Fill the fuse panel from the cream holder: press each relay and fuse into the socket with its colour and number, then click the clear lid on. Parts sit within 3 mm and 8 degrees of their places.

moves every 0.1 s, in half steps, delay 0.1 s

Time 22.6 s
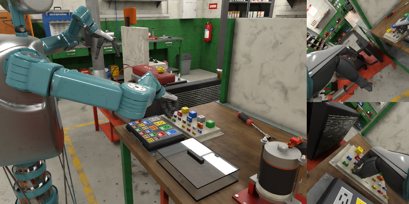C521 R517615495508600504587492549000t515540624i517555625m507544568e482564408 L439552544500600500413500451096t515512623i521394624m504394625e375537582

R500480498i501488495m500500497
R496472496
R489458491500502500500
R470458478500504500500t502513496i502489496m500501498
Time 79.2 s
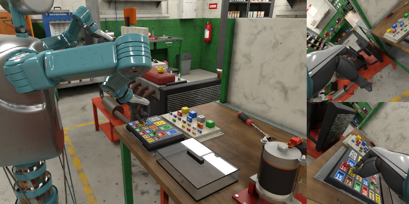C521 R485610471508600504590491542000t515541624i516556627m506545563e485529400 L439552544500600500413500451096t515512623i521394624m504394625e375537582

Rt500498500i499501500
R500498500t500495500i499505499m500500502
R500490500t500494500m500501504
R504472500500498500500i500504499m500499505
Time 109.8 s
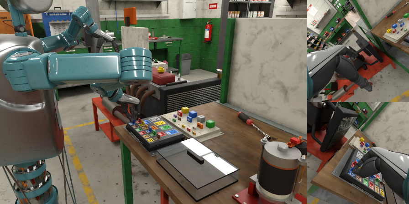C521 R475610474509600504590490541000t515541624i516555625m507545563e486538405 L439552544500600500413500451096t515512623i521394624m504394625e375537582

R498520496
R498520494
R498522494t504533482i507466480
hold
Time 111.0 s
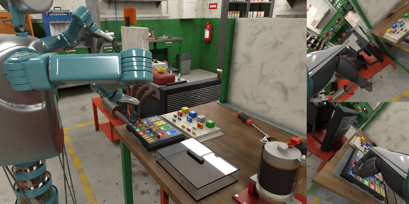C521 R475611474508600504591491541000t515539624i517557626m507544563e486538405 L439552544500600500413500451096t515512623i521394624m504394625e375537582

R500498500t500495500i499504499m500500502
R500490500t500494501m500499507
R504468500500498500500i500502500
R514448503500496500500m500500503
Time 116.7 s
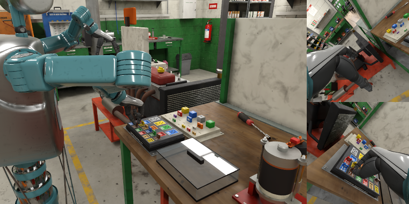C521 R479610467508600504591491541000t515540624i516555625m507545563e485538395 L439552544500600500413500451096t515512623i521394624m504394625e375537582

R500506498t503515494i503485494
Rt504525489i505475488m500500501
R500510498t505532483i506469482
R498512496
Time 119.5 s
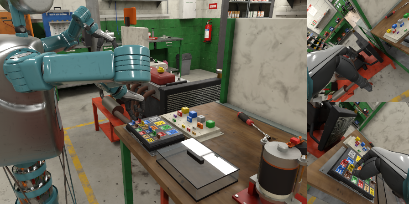C521 R481602468508600504589491544001t515536624i516560625m507543566e484534392 L439552544500600500413500451096t515512623i521394624m504394625e375537582

R587466543500496502500m499500503
R599486547500496500500m500500502
R601498550500496500500m500500502
R599506547500496500500m500500502
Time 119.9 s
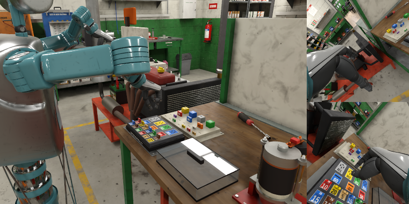C521 R500596477507600503588492547003t515533625i516560625m506543570e484529393 L439552544500600500413500451096t515512623i521394624m504394625e375537582

R593526545502496498500m500500502e507514543
R583548540502496498500m500500502
R554570526m500500502
R527580512m500500502
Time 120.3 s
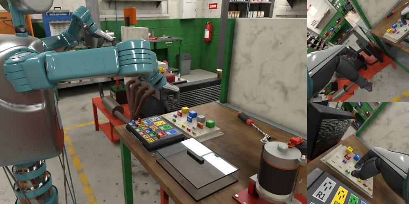C521 R517601485507600504587492549003t515533625i516560625m506543572e485532402 L439552544500600500413500451096t515512623i521394624m504394625e375537582

R510566505m500501502
R502544500
R498522500
hold
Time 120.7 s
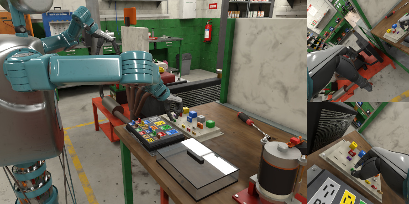C521 R521615487507600504587492549004t515533625i516560625m506544574e486540406 L439552544500600500413500451096t515512623i521394624m504394625e375537582

hold
hold
Rt500506500i500495500
hold
Rt500506500i501495500
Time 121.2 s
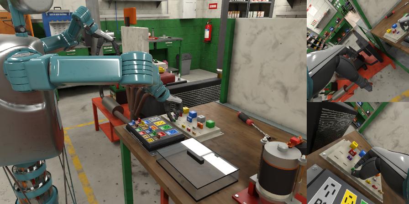C521 R521615487507600504587491549000t515536625i516558626m506544574e486540406 L439552544500600500413500451096t515512623i521394624m504394625e375537582

Rt500506500i501495500
Rt500504499i500496499
Rt501508497i501492497m500500497
R500498500t501513494i502487494
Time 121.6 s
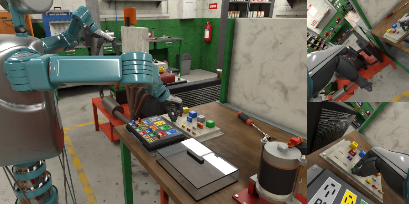C521 R521615487507600504587491549000t515539625i516556626m506544574e486540406 L439552544500600500413500451096t515512623i521394624m504394625e375537582

R500490500m500500497
R500484500t501514495i502486495m500500497
R500480500m500500497
R496468498m500500497
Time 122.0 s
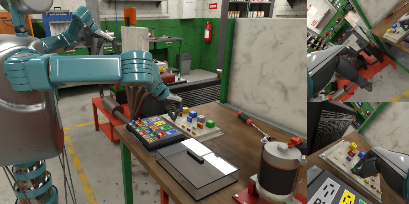C521 R521613487507600504587491549000t515540624i516555625m506544570e486539405 L439552544500600500413500451096t515512623i521394624m504394625e375537582

R487452491500502500500m500500497
R466450473500504500500
R437464455500504500500t502514495m500500497
R418482442500504500500e492482445
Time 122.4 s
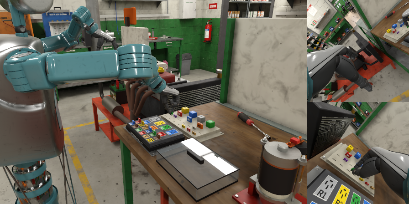C521 R515604483508600505588491547000t515539624i516554626m507544567e486534401 L439552544500600500413500451096t515512623i521394624m504394625e375537582

R412494437500506500500m500500497
R411500435498506502500
R411502435498506502500
R416508440m500501499
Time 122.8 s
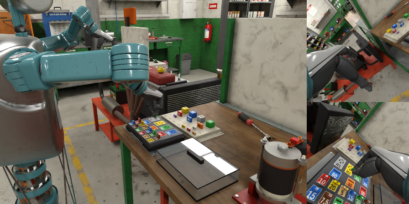C521 R496602470508600504589491544000t515539624i516554626m507544564e484533389 L439552544500600500413500451096t515512623i521394624m504394625e375537582

R426518448500504500500
R449524464500504502500
R477530482498502502500e502510502
R496528496
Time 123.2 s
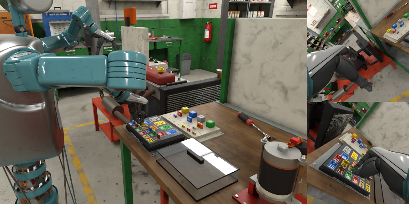C521 R483606460508600504591491542000t515539624i516554626m507545563e482536383 L439552544500600500413500451096t515512623i521394624m504394625e375537582

R500520500
R500514500
R500510500
R500510500
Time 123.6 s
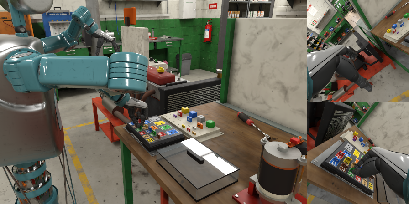C521 R483609460508600504591491542000t515539624i516554626m507545563e483537384 L439552544500600500413500451096t515512623i521394624m504394625e375537582

R500508500
hold
hold
Rt504522491i504478490
R498508498t506533484i507468482m500500501
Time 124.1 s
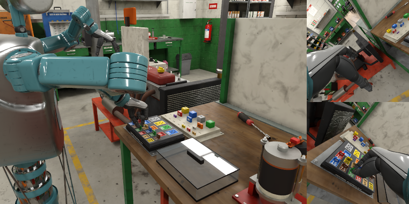C521 R483610460508600504591491542000t515540624i516554626m507545563e483538384 L439552544500600500413500451096t515512623i521394624m504394625e375537582

R498510498t506534482i508467480
R498512498i507466480m500500499
R498516496m500500499
R498518496
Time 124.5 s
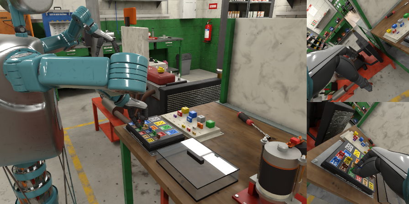C521 R483610460508600504591491542000t515541624i516554625m507545564e483538384 L439552544500600500413500451096t515512623i521394624m504394625e375537582

R498518496
R498520496
R498522494
R496522494t505533482
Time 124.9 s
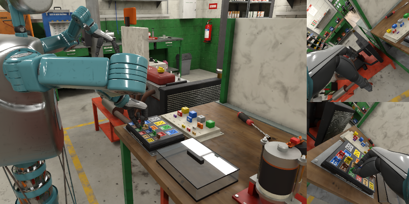C521 R483610460509600504590490542000t515541624i516554626m507545563e483538384 L439552544500600500413500451096t515512623i521394624m504394625e375537582

R496522494
R496524494
hold
hold
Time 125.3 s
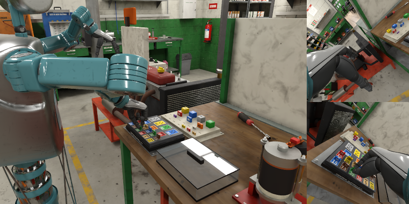C521 R483610460509599505590490542000t515542623i516555626m507545563e483539384 L438552544500600500413500451096t515512623i521394624m504394625e375537582

hold
R500512496t502517493i503481492
R500502500t500499500i500499500
R500502502i499501500
R498502502t499498500i497501499
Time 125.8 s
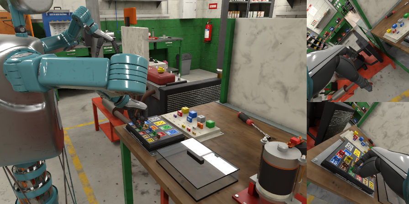C521 R483610460508600504591491541000t516542624i520556627m507545563e483538384 L439552544500600500413500451096t515512623i521394624m504394625e375537582

Rt499498500i499501499
R500500500t500498500i499502499
R500498500t500495500i498504499m500498503
R500490500t500495501i498503500m500499504
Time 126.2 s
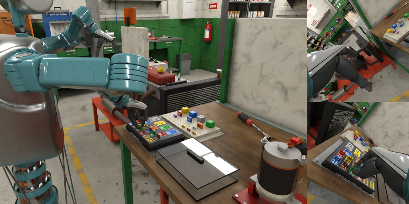C521 R482610460508600503591491542000t515539624i517558626m507545563e483538384 L439552544500600500413500451096t515512623i521394624m504394625e375537582

R504472500500498500500i499501500m500499507
R514454501500496500500
R542448503500496500500
R570456505500496500500m500500502
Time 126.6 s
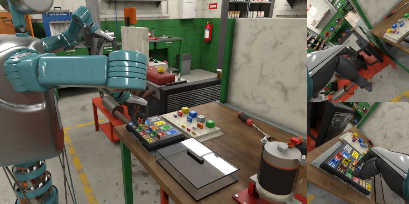C521 R484605460508600504590491543004t515534625i515561625m507543569e482535382 L439552544500600500413500451096t515512623i521394624m504394625e375537582

R590474507500496500500m500500502
R598490507500496500500e495488490
R600498507500496500500m499500502
R598500507m499500502
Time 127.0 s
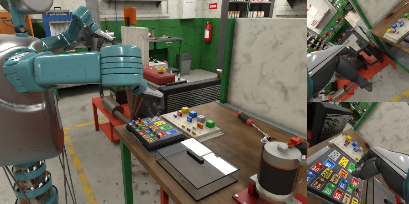C521 R501599461507600504589492546004t515533625i515561625m507543572e480531378 L439552544500600500413500451096t515512623i521394624m504394625e375537582

R598502507502496500500m500500502
R596508507502496498500
R588528506500496498500
R576548506
